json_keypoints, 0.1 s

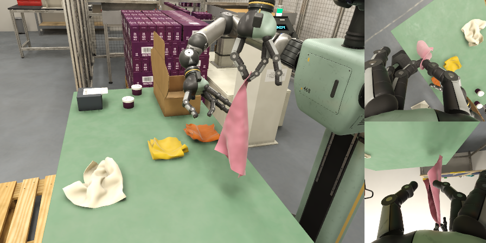R 534 -69 180, 2 82 -57, -100 2 1, 31, tips 0 -25 145, 23 103 129, 0 24 146, -23 101 131. L 499 120 380, 17 20 -96, 81 -59 2, 0, tips 0 3 143, 23 -77 145, 0 -8 149, -23 -78 145. Base. Camera 836 689 587, -26 -84 -48, -96 27 4
{"right": {"points": [531.8, -166.7, 249.2, 559.4, -69.1, 180.1, 508.1, -67.9, 180.4], "thumb": [0.0, -25.3, 144.9], "index": [23.0, 103.0, 128.7], "middle": [0.0, 23.7, 146.3], "ring": [-23.0, 101.0, 130.7]}, "left": {"points": [478.1, 95.7, 495.6, 506.8, 114.1, 380.1, 490.7, 125.9, 379.7], "thumb": [0.0, 2.8, 142.7], "index": [23.0, -77.5, 144.7], "middle": [0.0, -7.8, 148.6], "ring": [-23.0, -77.8, 144.7]}, "base": [0.0, 0.0, 0.000]}

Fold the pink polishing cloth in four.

{"right": {"points": [531.5, -167.0, 249.4, 559.4, -69.4, 180.3, 507.4, -68.2, 180.6], "index": [23.0, 102.9, 128.8], "middle": [0.0, 24.6, 146.7], "ring": [-23.0, 103.2, 128.5]}, "left": {"points": [476.5, 91.6, 493.8, 510.6, 112.2, 380.2, 495.8, 125.7, 380.0], "thumb": [0.0, -20.4, 128.1], "middle": [0.0, 35.9, 116.2], "ring": [-23.0, -78.2, 144.7]}, "base": [0.1, -0.1, 0.000]}
